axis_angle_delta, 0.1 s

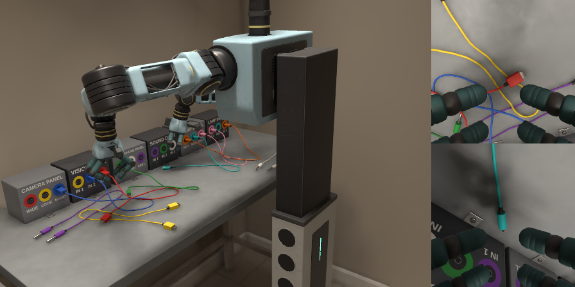R 487 -31 82, 20 20 -96, -67 74 1, 24, tips 19 -20 109, 19 20 109, -19 20 109, -19 -20 109. L 327 368 140, 0 0 -100, 26 97 0, 25, tips 19 21 109, 19 -20 109, -19 -20 109, -19 20 109. Base. Camera -643 1021 641, 62 -71 -33, -77 -64 -4

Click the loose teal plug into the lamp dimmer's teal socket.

right position: 0.3 -0.2 -4.4; rotation: 0.59 -0.65 0.48 10.8; gripper: 2.4; thumb: 0.0 0.0 0.0; index: 0.0 0.0 0.0; middle: 0.0 0.0 0.0; ring: 0.0 0.0 0.0
left position: 0.0 0.0 0.0; rotation: 0.99 0.00 0.12 0.1; gripper: 2.5; thumb: 0.0 0.0 0.0; index: 0.0 0.0 0.0; middle: 0.0 0.0 0.0; ring: 0.0 0.0 0.0
base: 0.0 0.0 0.0
